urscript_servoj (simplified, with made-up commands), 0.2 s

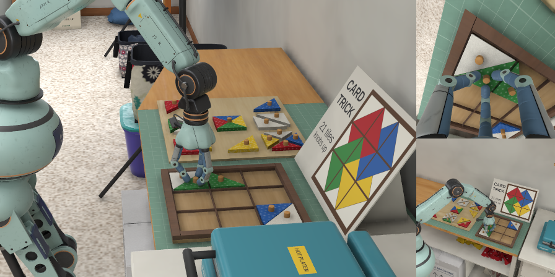R joints 40 47 83 4 46 -43, 438 -380 37, 0 0 -100, 100 0 0, 24, tips 0 -19 146, 18 11 146, -18 10 146. Torso joints 307. Base. Camera 242 -1875 842, 14 90 -42, 99 -14 2
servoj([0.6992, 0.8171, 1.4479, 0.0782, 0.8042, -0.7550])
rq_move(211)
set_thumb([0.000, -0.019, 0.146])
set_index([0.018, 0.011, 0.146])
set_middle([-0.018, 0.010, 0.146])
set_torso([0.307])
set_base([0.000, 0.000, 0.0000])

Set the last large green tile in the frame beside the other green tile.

servoj([0.6979, 0.7972, 1.4470, 0.0763, 0.8244, -0.7513])
rq_move(255)
set_thumb([0.000, -0.005, 0.139])
set_index([0.000, 0.001, 0.136])
set_middle([0.000, -0.001, 0.136])
